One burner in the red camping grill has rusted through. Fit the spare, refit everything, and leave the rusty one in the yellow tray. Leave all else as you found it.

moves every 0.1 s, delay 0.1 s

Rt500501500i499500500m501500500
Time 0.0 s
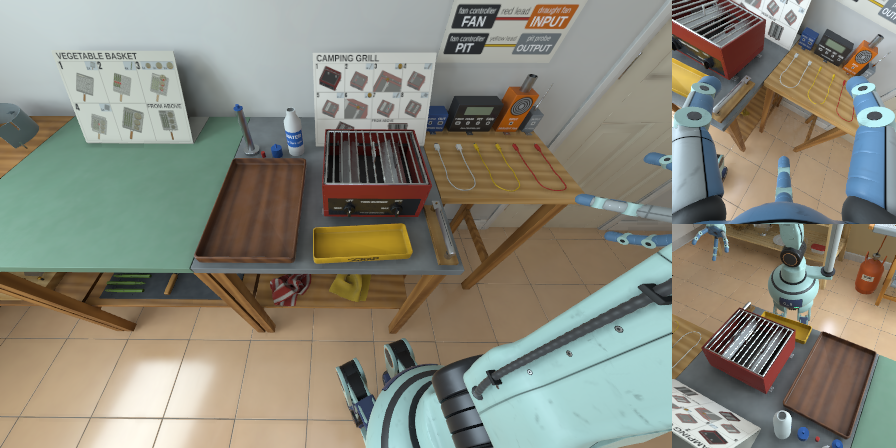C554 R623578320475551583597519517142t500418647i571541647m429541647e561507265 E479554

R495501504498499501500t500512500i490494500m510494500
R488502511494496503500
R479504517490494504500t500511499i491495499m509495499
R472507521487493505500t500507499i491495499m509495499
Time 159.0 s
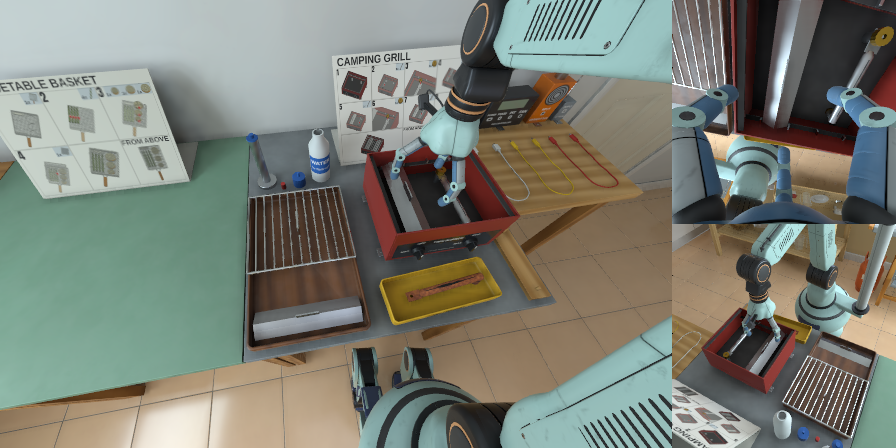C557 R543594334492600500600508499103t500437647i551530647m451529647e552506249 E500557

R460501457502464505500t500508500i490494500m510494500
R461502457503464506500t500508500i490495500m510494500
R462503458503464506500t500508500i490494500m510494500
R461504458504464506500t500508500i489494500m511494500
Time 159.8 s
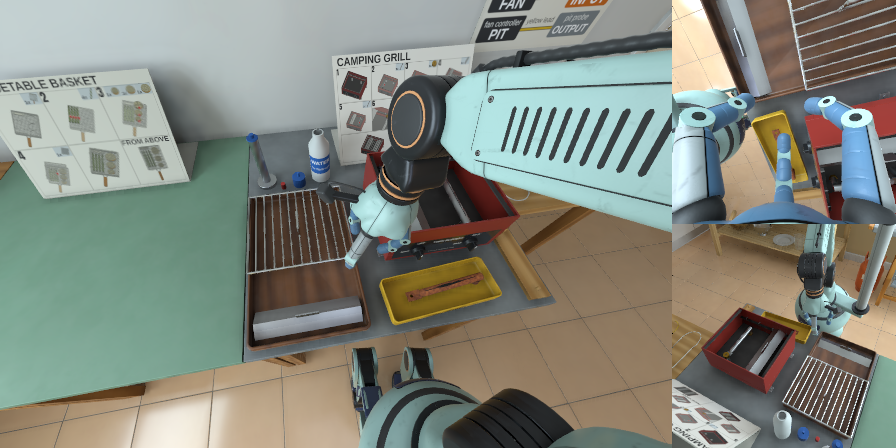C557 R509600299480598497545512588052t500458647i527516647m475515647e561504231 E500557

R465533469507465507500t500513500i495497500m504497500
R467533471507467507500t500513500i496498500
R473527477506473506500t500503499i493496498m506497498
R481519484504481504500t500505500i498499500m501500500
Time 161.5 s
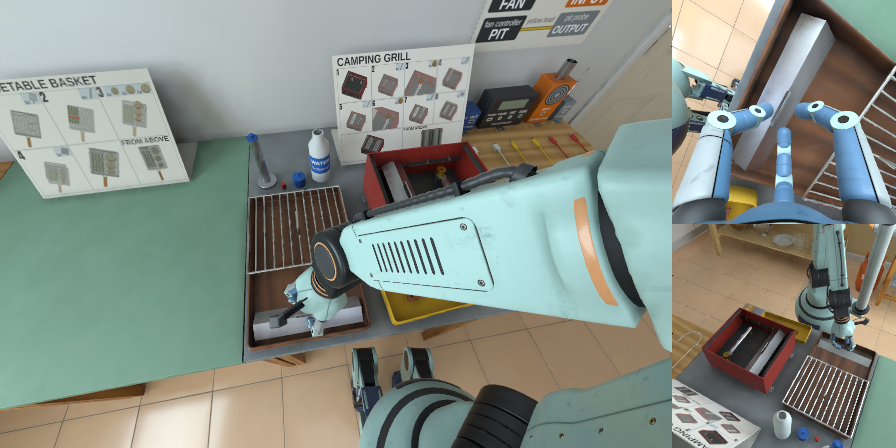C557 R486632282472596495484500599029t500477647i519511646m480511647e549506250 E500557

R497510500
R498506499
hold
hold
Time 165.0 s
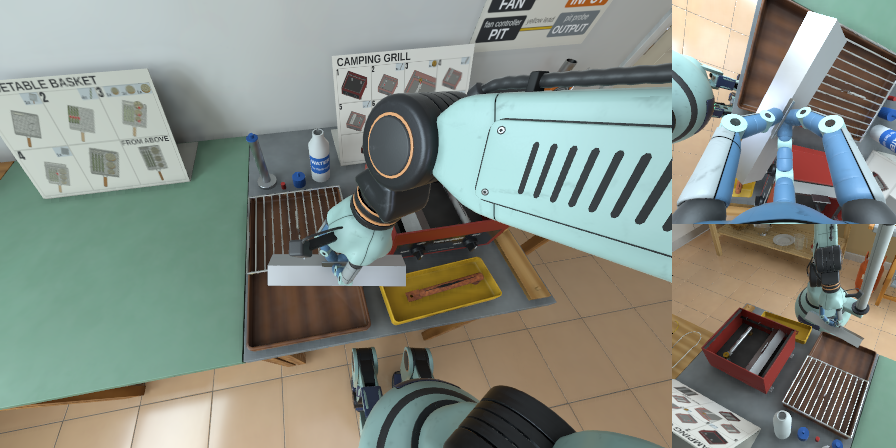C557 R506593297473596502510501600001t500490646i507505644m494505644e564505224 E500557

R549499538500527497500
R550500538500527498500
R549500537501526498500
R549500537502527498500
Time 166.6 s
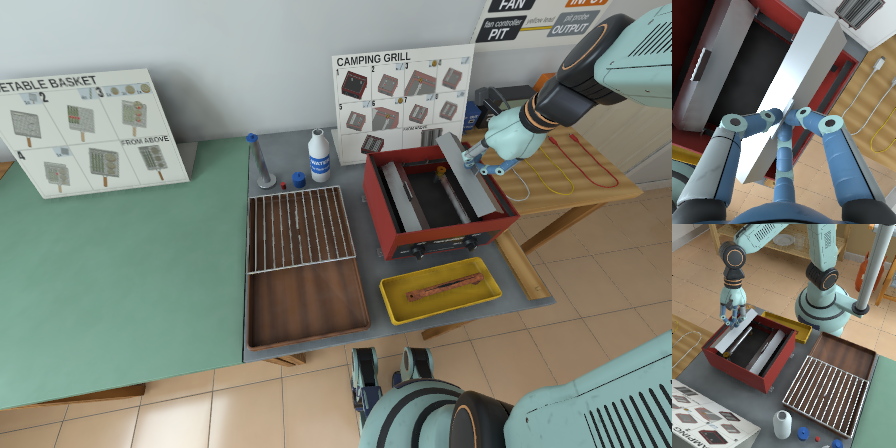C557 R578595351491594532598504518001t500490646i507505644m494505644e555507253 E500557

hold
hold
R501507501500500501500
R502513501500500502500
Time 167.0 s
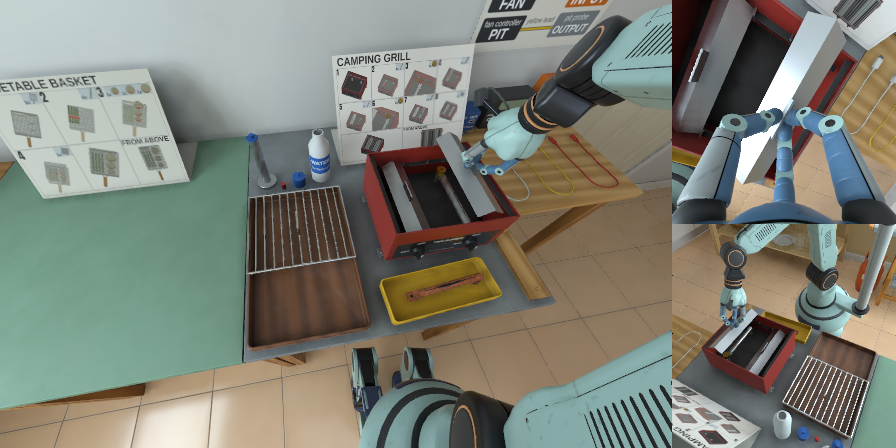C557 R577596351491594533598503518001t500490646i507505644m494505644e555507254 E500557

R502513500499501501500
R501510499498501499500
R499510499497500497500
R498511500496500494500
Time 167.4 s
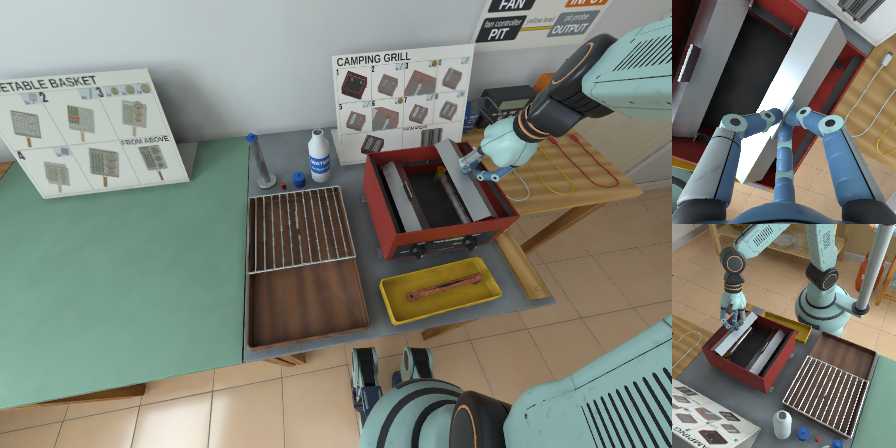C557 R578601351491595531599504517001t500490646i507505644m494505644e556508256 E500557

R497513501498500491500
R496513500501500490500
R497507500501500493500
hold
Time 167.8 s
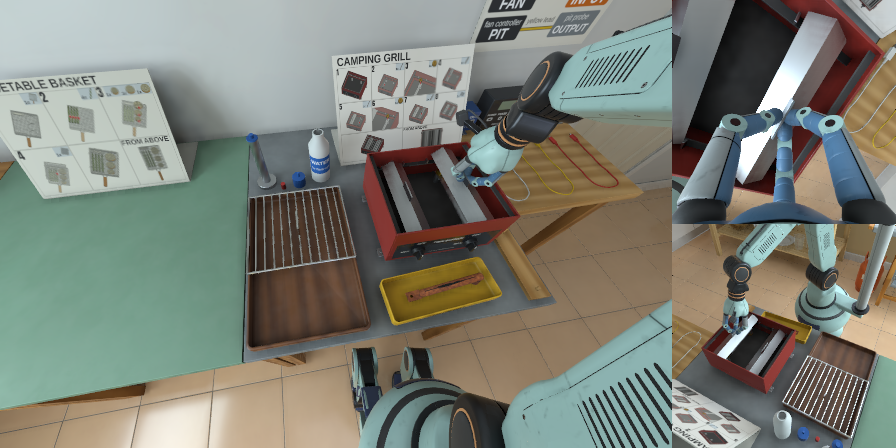C557 R577607351503596529598492517001t500490646i507505644m494505644e555508257 E500557

R500500500
hold
hold
hold
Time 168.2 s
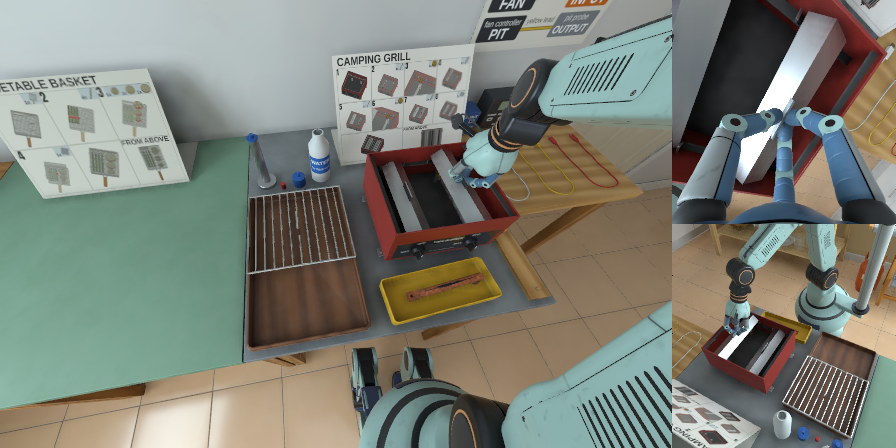C557 R577607351504596529598491517001t500490646i507505644m494505644e555508257 E500557

R501502500501500500500
R501505500
R501506500
R500506500
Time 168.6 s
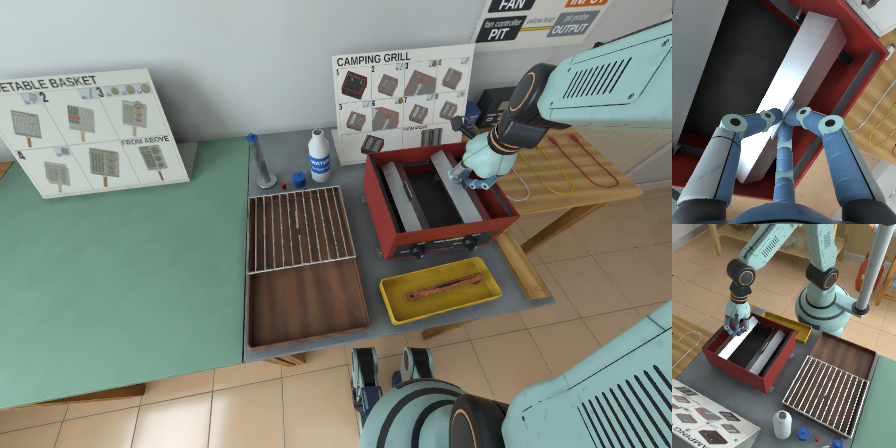C557 R577609351504595530598491517001t500490646i507505644m494505644e555508258 E500557

R499504499
R497502499
R499502500499500503500
R502504501499499507500
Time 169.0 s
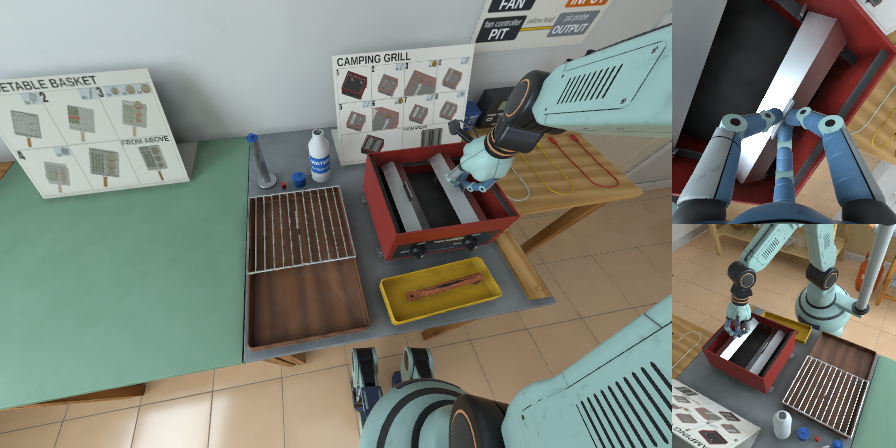C557 R577610351502596529598493517001t500490646i507505644m494505644e556508259 E500557

R504505501499499509500
R504504501499500508500
R503502500499500505500
R501502500
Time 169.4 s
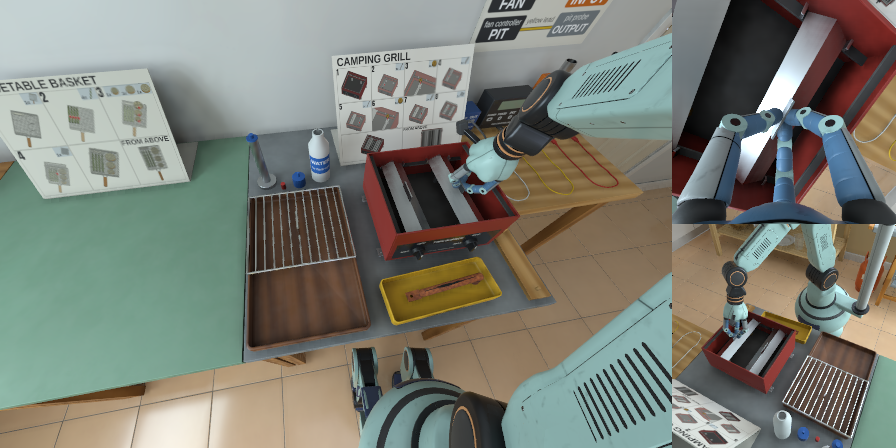C557 R578612351492596527598503517001t500490646i507505644m494505644e557510262 E500557

R500502500500500501500
R500501500
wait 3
Rt500504498i496498498m503497498
Rt500499500i499500500m501500500
Rt500498500i502501500m498501500
Rt500496500i504502500m496502500
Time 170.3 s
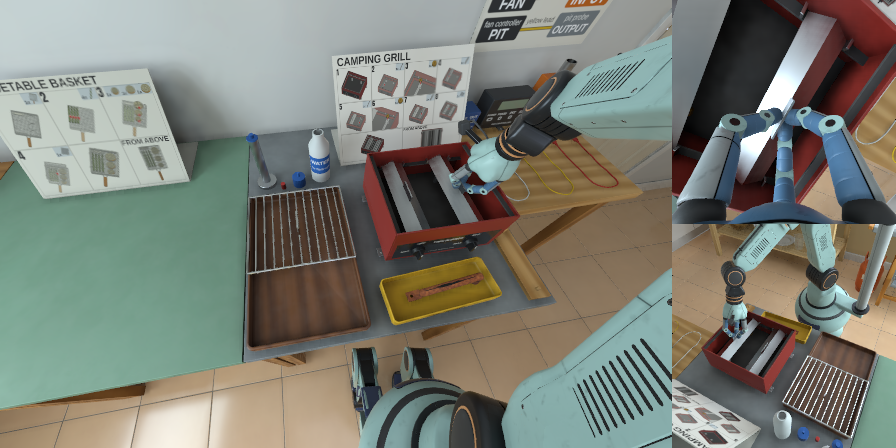C557 R578612351491596528598504518003t500488646i508505644m494505644e558510262 E500557

Rt500490500i509505501m490505501
Rt500489500i509505501m488506502
Rt500492501i508504502m486506503
Ri505502501m487505503
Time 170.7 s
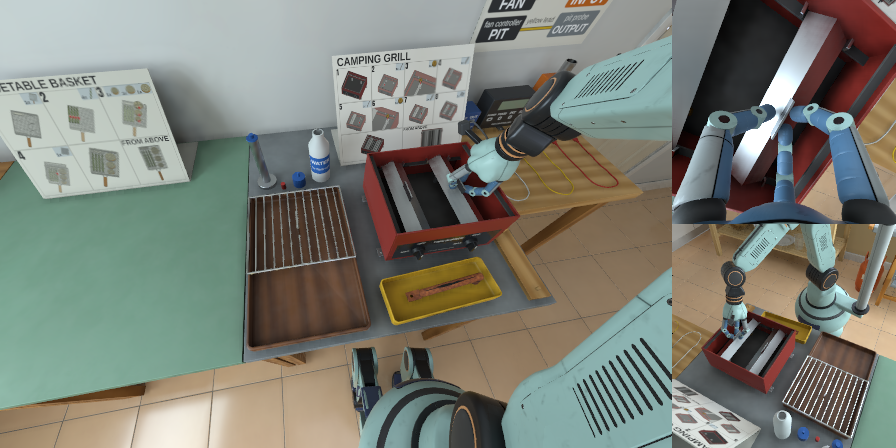C557 R578612351491596528598504517023t500478646i516510645m485511644e558510262 E500557

R501492497i503501501m489503503
R502478493i502501501m490502503
R496467490t500497500i504502501m496501501
R484466487500501500500m501500500
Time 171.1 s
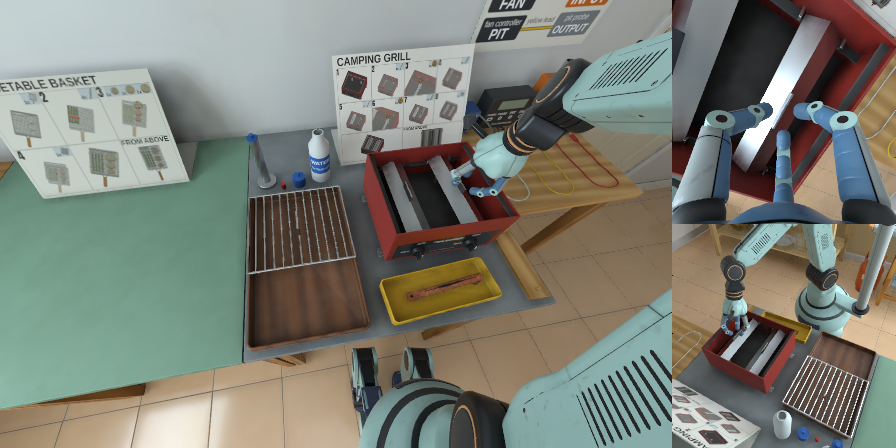C557 R578604349491596528598504517034t500476647i519511646m474514647e556508256 E500557

R468475487500501499500t500498500m503499499
R452488488500501499500
R442496490500502499500
R439499490500502499500
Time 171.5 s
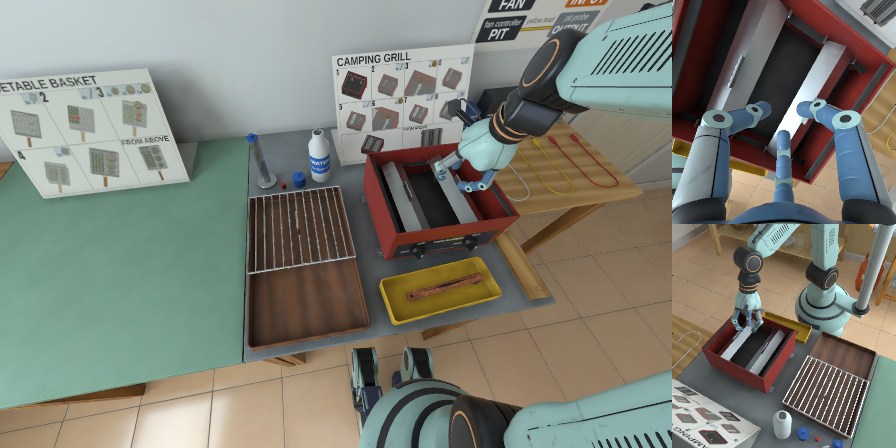C557 R559597344493596528599502515036t500474647i522513647m477513647e552505245 E500557

R439499490500502500500
R439498489500502500500
R440499490
R440501491500501500500
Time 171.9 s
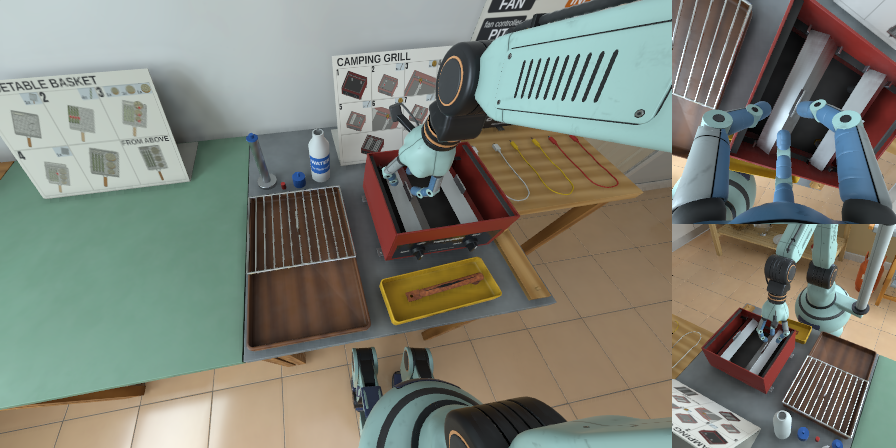C557 R532596340496596529599501512035t500474647i522513647m477513647e553505242 E500557

R440504491500502500500
R438508490
R440512491500501500500
R441517492
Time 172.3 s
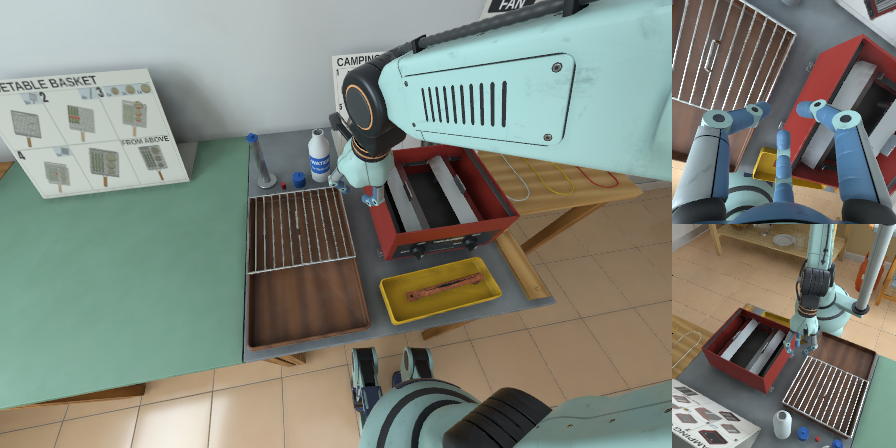C557 R506599335498596529599500510035t500474647i522513647m477513647e551506249 E500557

R442522493
R445524493
R453523493
R466517495501500501500
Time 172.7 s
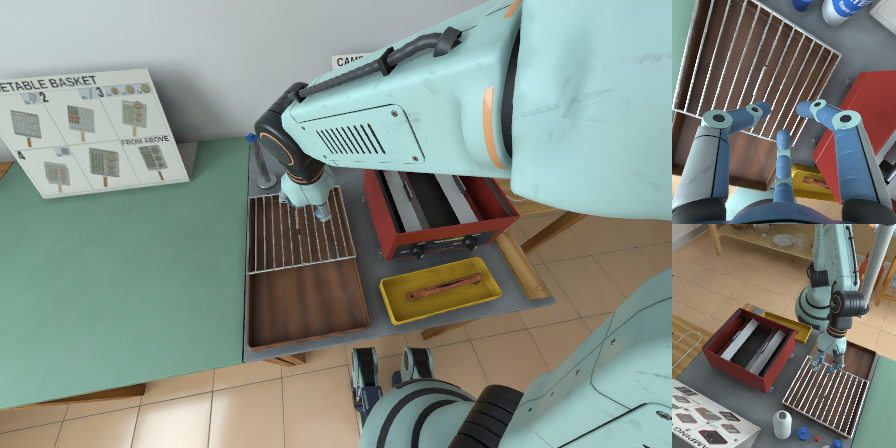C557 R482609332498596529600499510035t500474647i522513647m477513647e540510259 E500557

R479511497
R491505499
hold
hold
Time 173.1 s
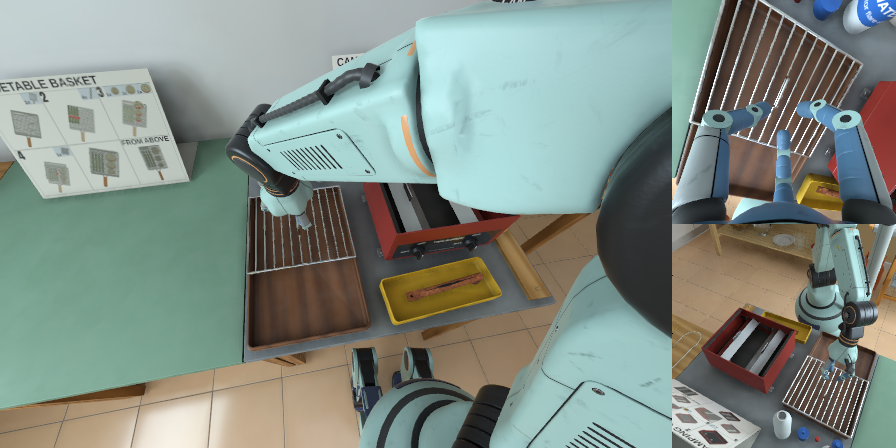C557 R477612331497595530600500510035t500474647i522513647m477513647e536511261 E500557

hold
hold
R500512504
R499524508
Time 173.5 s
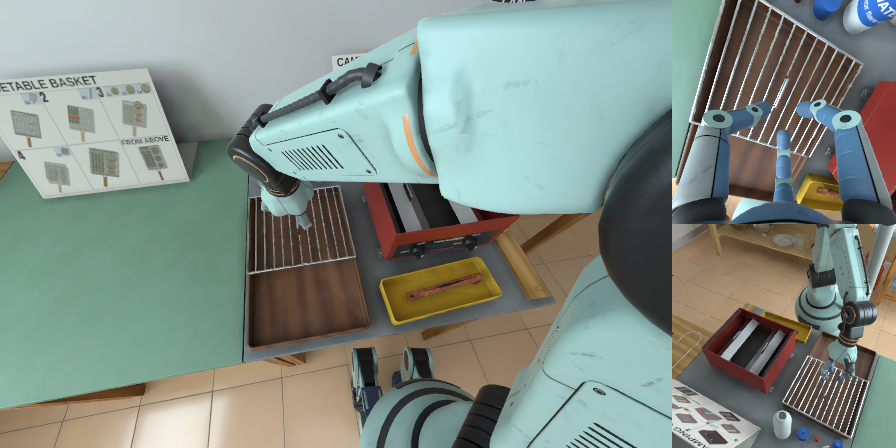C557 R477614332497595530600500510035t500474647i522513647m477513647e536511263 E500557

R498530510499499500500
R498530509
R499524507
R500518505
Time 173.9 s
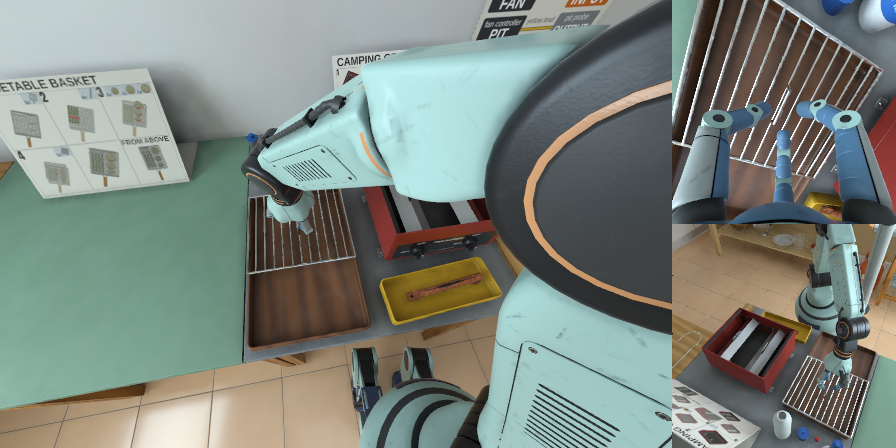C557 R476626336497596528599500511035t500474647i522513647m477513647e530515269 E500557

R500513504
R500511503
R500506502
R500502501
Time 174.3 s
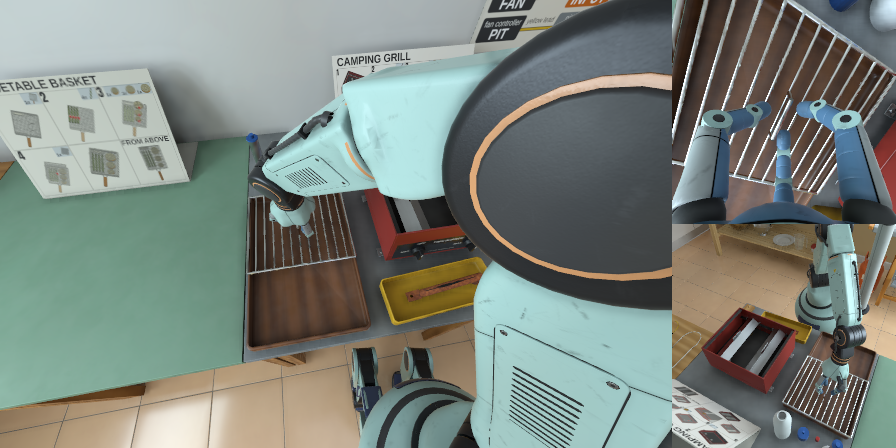C557 R476631337497596529599500511035t500474647i522513647m477513647e529517271 E500557

hold
Rt500505500i495497500m505498500
hold
Rt500505500i495497500
Rt500505500i495497500m504497500
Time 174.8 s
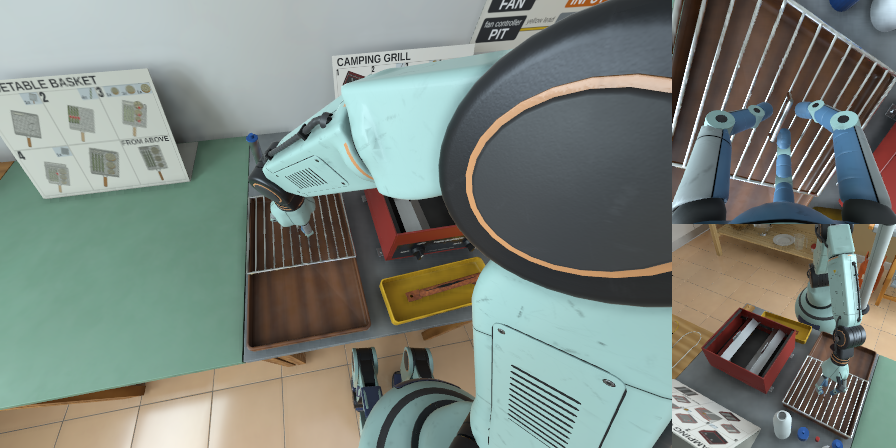C557 R476631337497596529599500511027t500479647i518510647m481511647e529517271 E500557

Rt500505500i495497500m504497500
Rt500505500i495497500m504497500
Rt500505500i494497500m505498500
Rt500505500i494497500m505498500
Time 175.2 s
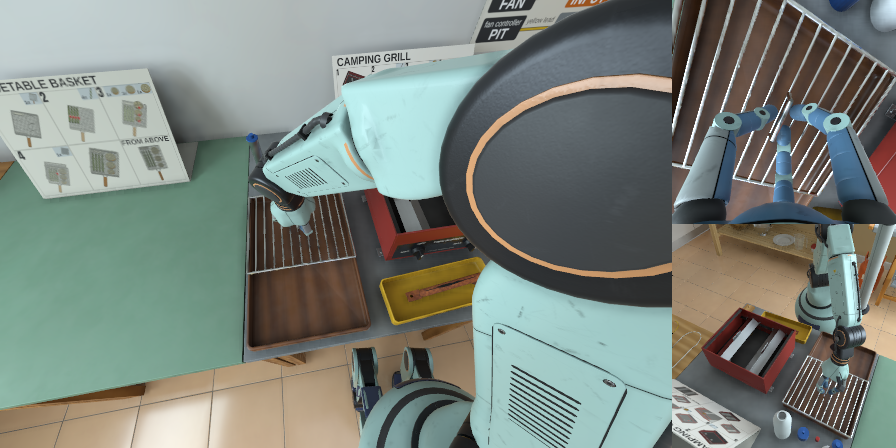C557 R476631337497596529599500511016t500484647i513507647m485508647e529517271 E500557

Rt500505500i494497499m505498500
Rt500505500i494497499m505497500
Rt500505500i495497500m505497500
Rt500501500i496497500m505497500
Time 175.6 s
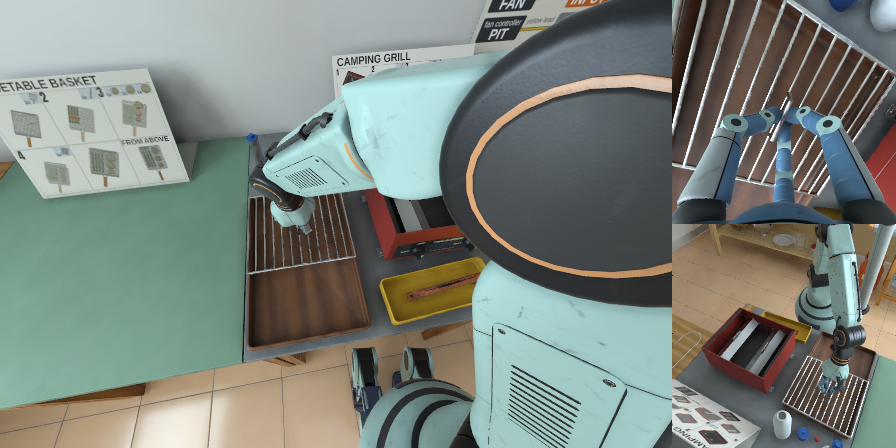C557 R476631337497596529599500511004t500490647i507504647m490506647e529517271 E500557

Rm505497499
Rt500505497i495497496m505497497
Rt500511495i489493492m510494493
Rt500510495
hold
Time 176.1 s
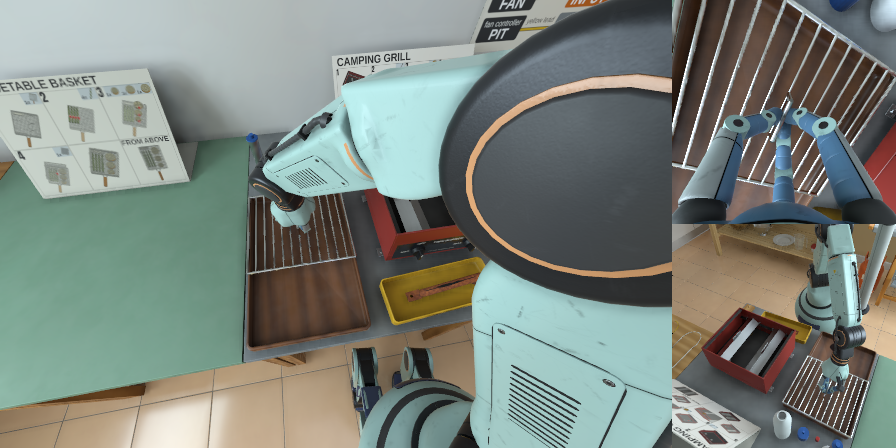C557 R476631337497596529599500511000t500491647i505503647m493503646e528517271 E500557

Rt500509496
Ri489494493m510495494
hold
Rt500510495i488493493
R500497499i487493492m511494493
R500489498i487492492m512494493
R501480497t500511494i486491491m513493492
R501474495t500513493i484491489m515492490
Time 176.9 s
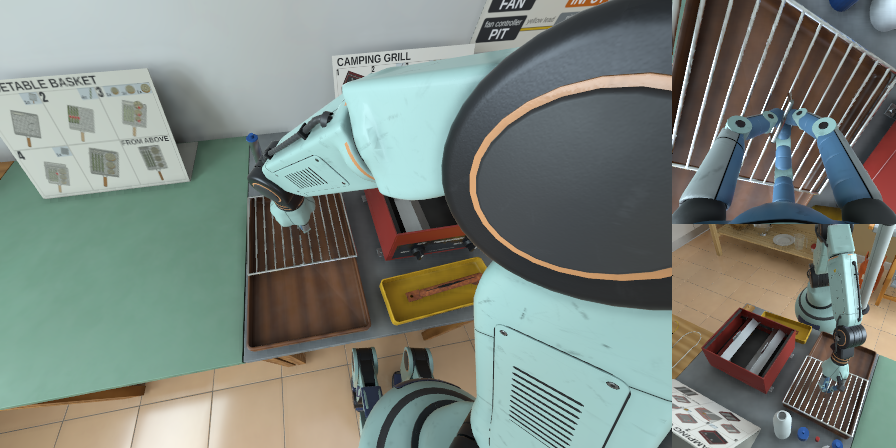C557 R476628337497596529599500511000t500492647i505503647m493503646e530516269 E500557

R501472493t500514491i482490487m517491488
R501481495t500516491i481489486m519490487
Rt500516491i480488485m519489486
hold
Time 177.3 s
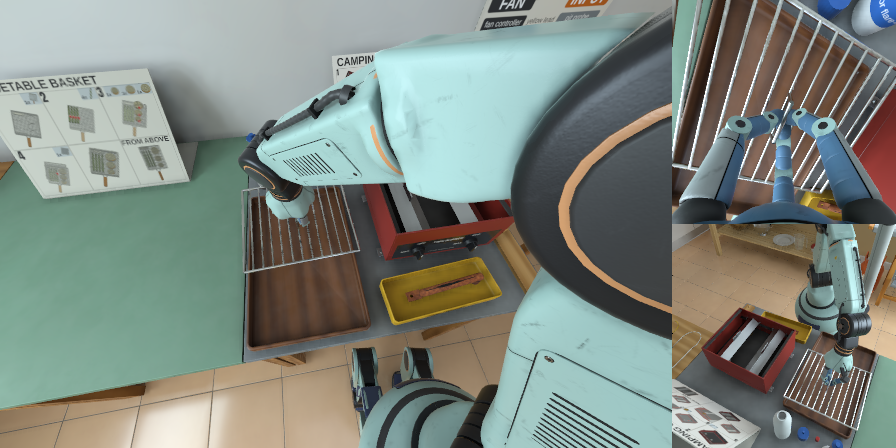C557 R476619335497596529599500511000t500493646i504503646m494503646e533513266 E500557

R500499500
R500496499
R501482496499501500500
R501466494
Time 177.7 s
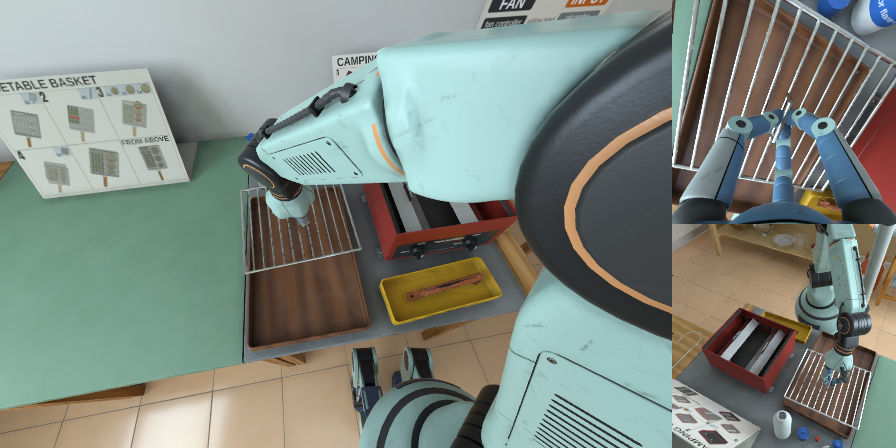C557 R477618334497596529599500510000t500493646i504502646m494503646e534513265 E500557

R502456493499502499500
R504453493
R514457496498501499500
R528464500498502499500
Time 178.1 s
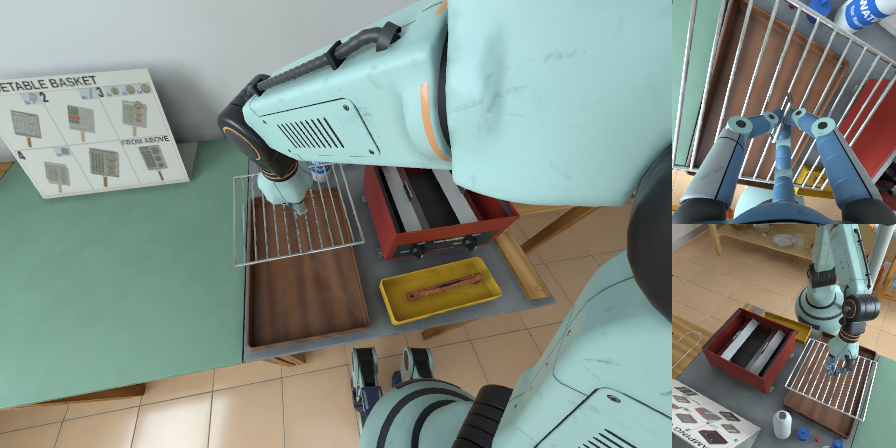C557 R478600332498596527600499508000t500493646i504502646m494503646e541509258 E500557

R544479507
R555493511
R558499513
R558499513
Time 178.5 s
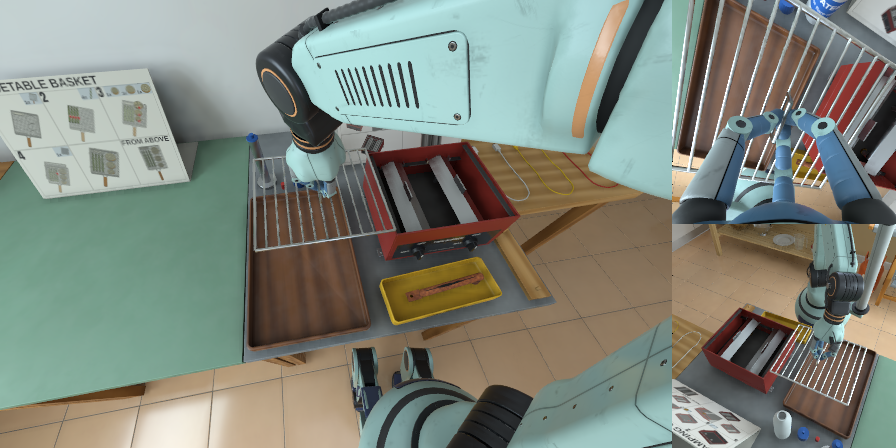C557 R498593335499597526600499507000t500493646i504502646m493503646e549506251 E500557

R560499514
R559500513
R558500513
R558499513
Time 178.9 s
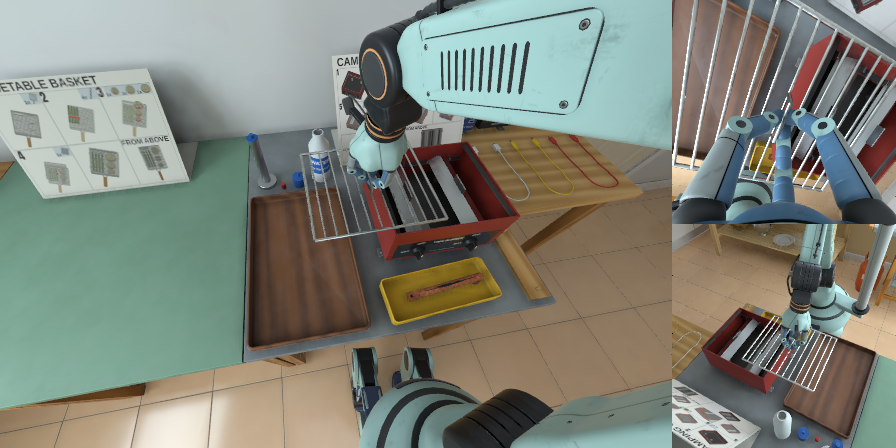C557 R524593341499597526600499507000t500493646i504502646m494503646e553505246 E500557

R558499513
R557499513
R554500513500500499500
R546501511
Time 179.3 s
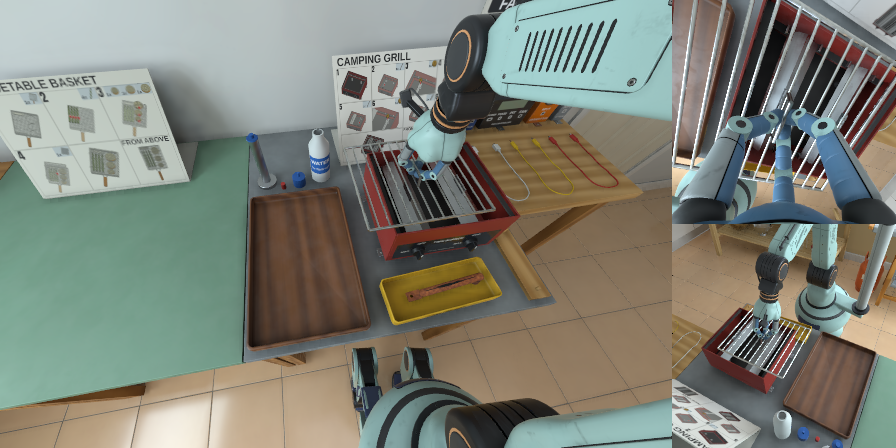C557 R549593346499597526600499507000t500493646i504502646m494503646e552505247 E500557

R531506508
R515511504
R504509501
R500502499500500500500
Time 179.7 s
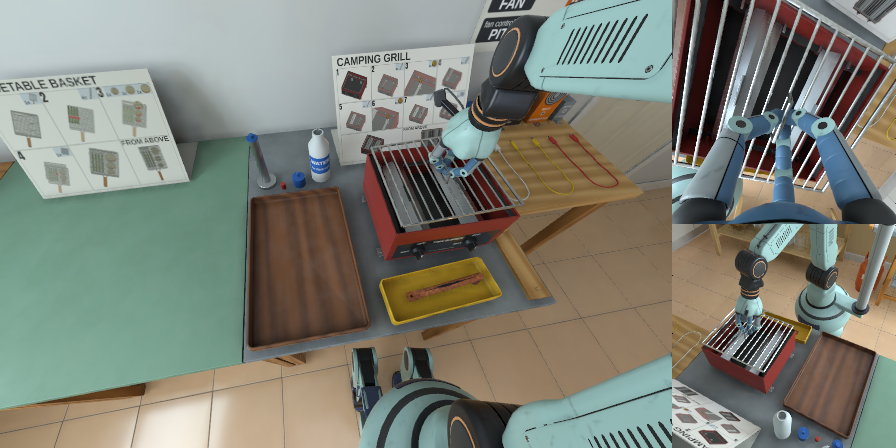C557 R561597349499597526600499507000t500493646i504502646m494503646e553506251 E500557

R500499499
hold
hold
hold
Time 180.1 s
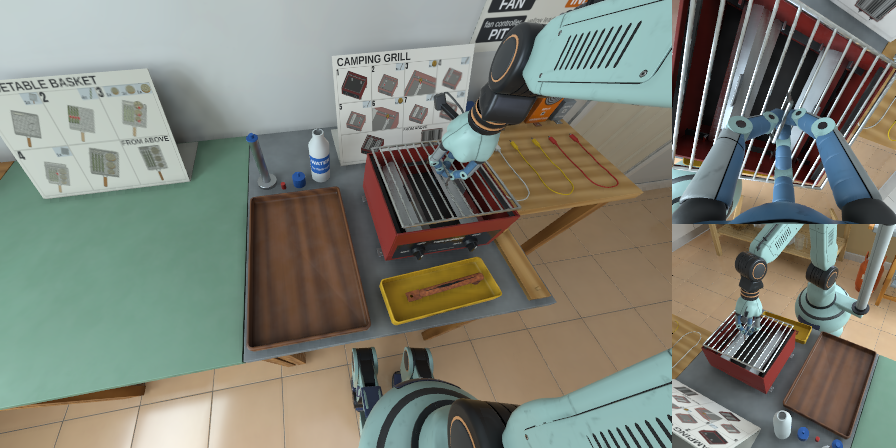C557 R561597349499597526600499507000t500493646i504502646m494503646e553506251 E500557

R499504500500501499500
R499509501
R500510501499501499500
R500509500
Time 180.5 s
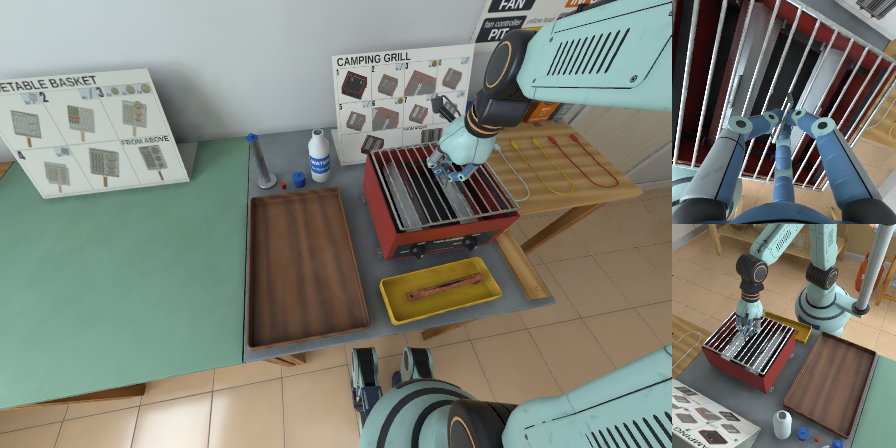C557 R561600349500597526600498506000t500493646i504502646m494503646e553507253 E500557

R500508499
R500507499
hold
hold
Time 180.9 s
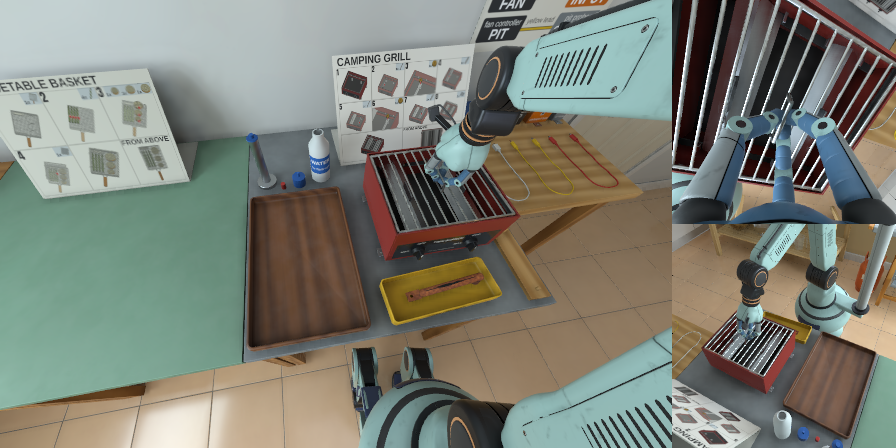C557 R561604349501597525600498505000t500494646i504502646m493503646e553507254 E500557

Rt500515491
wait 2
R500501500t500512492i483491487m517491488
Rt500500497i497499495m504499495
Rt500486500i513508500m490507500
Rt500481501i518511501m485510501
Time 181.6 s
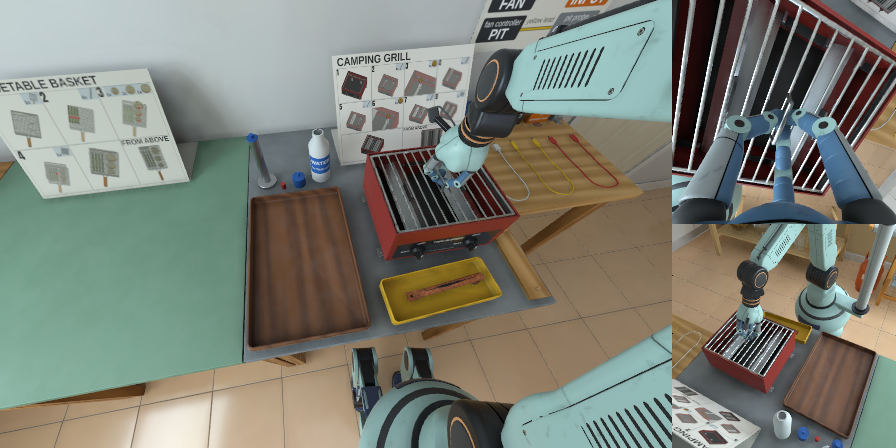C557 R561604349501597525600498505001t500491645i506503645m492504644e553507254 E500557

hold
hold
hold
Rm498501500
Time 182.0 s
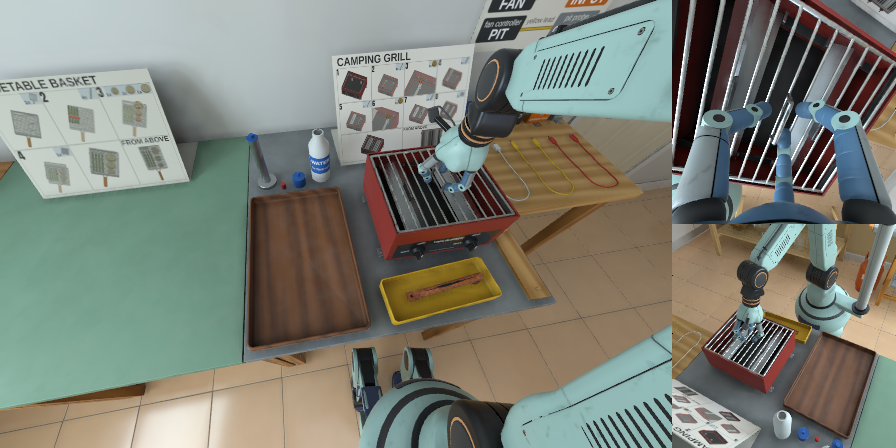C557 R561604349501597525600498505034t500474647i522513647m479512647e553507254 E500557

R500494498
R500483495
R502474489t500489500i510506500m490506500
R504472483t500481500i517510500m483510500
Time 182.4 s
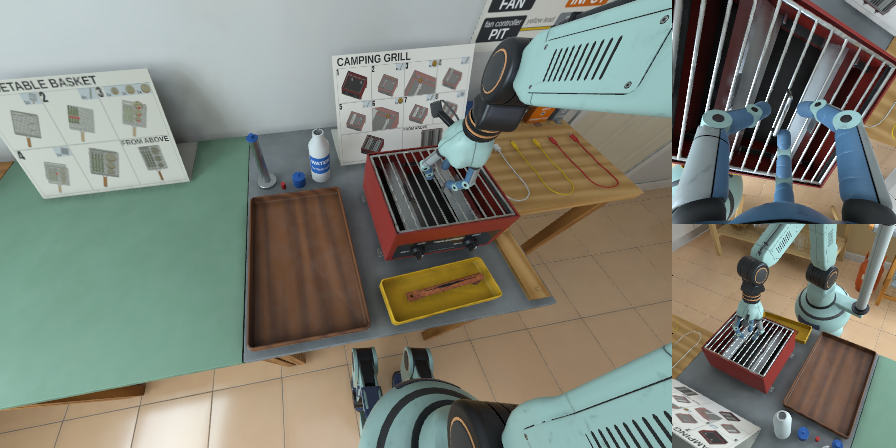C557 R561597347501597525600498505039t500472647i524514647m476514647e553506249 E500557

R508472474
R512472464
R515473458m496502500
R515474456
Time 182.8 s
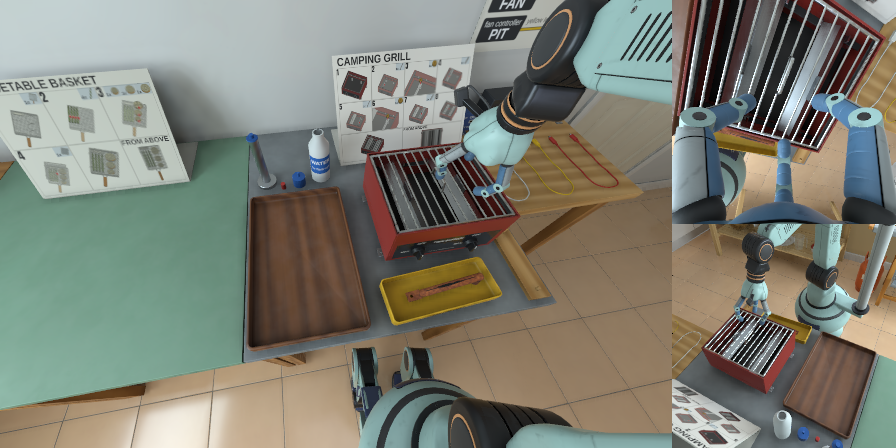C557 R566585333501597526600498505073t500455647i539522647m461522647e550504233 E500557

R513477463
R510483472
R506491484
R503496494
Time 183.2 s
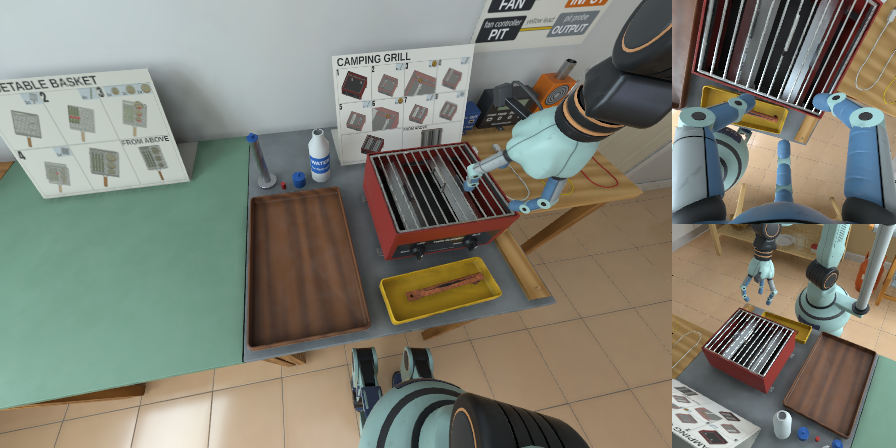C557 R570578320501597526600498505074t500455647i539523647m461522647e545504221 E500557

hold
hold
hold
hold
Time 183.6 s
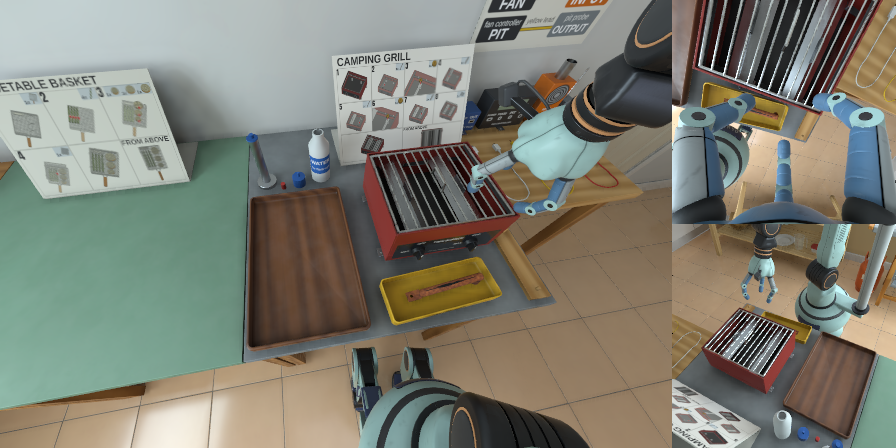C557 R570577320501597525600498505074t500455647i539523647m461522647e545504221 E500557

hold
hold
hold
hold
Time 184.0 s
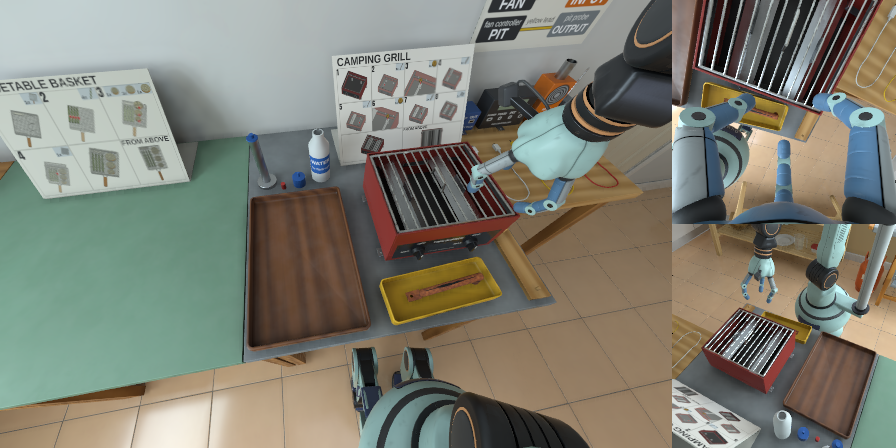C557 R570577320501597525600497505074t500455647i539523647m461522647e545504221 E500557

hold
hold
hold
hold
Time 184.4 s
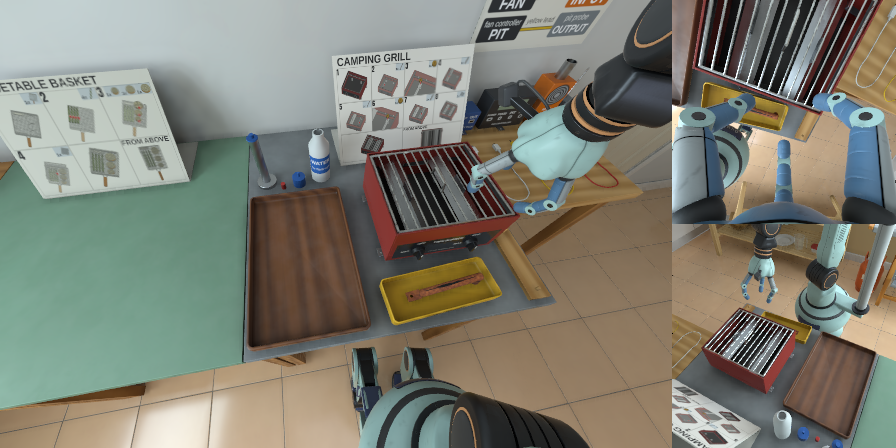C557 R570577320501597525600497505074t500455647i539523647m461522647e545504221 E500557

done
